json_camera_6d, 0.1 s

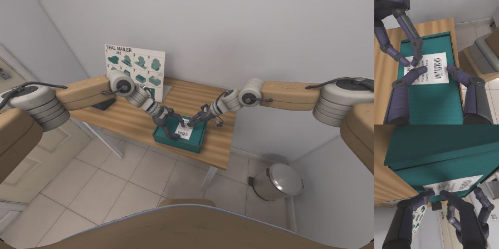R 17 -13 624, -66 33 68, -41 59 -69, 9, tips 0 -12 145, 0 14 147. L -33 26 582, 64 56 54, -33 82 -46, 40, tips 0 29 146, 0 -27 146. Base. Head 0 52. Camera 1434, 0 -62 -79
{"right": {"position": [0.017, -0.013, 0.624], "rotation": [0.628, 0.734, 0.258, -0.412, 0.595, -0.690], "gripper": 0.009, "thumb": [0.000, -0.012, 0.145], "index": [0.000, 0.014, 0.147]}, "left": {"position": [-0.033, 0.026, 0.582], "rotation": [0.698, -0.117, -0.707, -0.330, 0.823, -0.462], "gripper": 0.040, "thumb": [0.000, 0.029, 0.146], "index": [0.000, -0.027, 0.146]}, "base": [0.000, 0.000, 0.000], "head": [0.000, 0.902]}

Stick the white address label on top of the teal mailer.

{"right": {"position": [0.020, -0.010, 0.631], "rotation": [0.632, 0.735, 0.244, -0.420, 0.590, -0.690], "gripper": 0.031, "thumb": [0.000, -0.033, 0.150], "index": [0.000, 0.014, 0.147]}, "left": {"position": [-0.034, 0.030, 0.578], "rotation": [0.697, -0.117, -0.707, -0.331, 0.823, -0.462], "gripper": 0.039, "thumb": [0.000, 0.029, 0.146], "index": [0.000, -0.027, 0.146]}, "base": [0.000, 0.000, 0.000], "head": [0.000, 0.901]}
